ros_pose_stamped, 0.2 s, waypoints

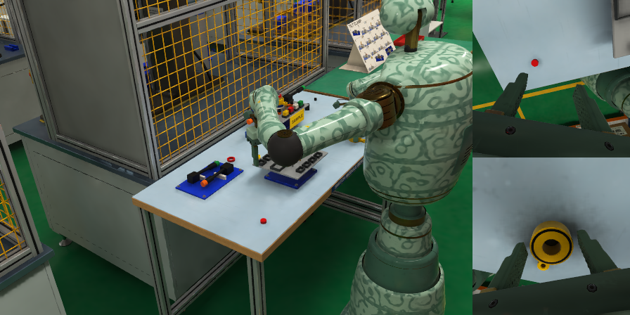R 348 -308 25, 0 0 -100, 48 -88 0, 68. L 369 331 211, 1 1 -100, -48 -88 -1, 62. Base. Camera -429 1456 990, 55 -68 -49, -80 -60 -7
right_pose: {position: {x: 0.3482, y: -0.3085, z: 0.0246}, orientation: {x: 0.968, y: 0.250, z: 0.001, w: 0.002}}
right_gripper: {position: 0.0677}
left_pose: {position: {x: 0.3691, y: 0.3306, z: 0.2110}, orientation: {x: -0.968, y: 0.249, z: -0.002, w: 0.004}}
left_gripper: {position: 0.0618}
base: {forward: 0.0000, left: 0.0000, turn_left: 0.000}

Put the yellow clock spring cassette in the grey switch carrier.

right_pose: {position: {x: 0.3482, y: -0.3085, z: 0.0248}, orientation: {x: 0.967, y: 0.254, z: 0.001, w: 0.003}}
right_gripper: {position: 0.0277}
left_pose: {position: {x: 0.3698, y: 0.3300, z: 0.2105}, orientation: {x: -0.968, y: 0.249, z: -0.002, w: 0.004}}
left_gripper: {position: 0.0613}
base: {forward: 0.0001, left: -0.0003, turn_left: 0.000}
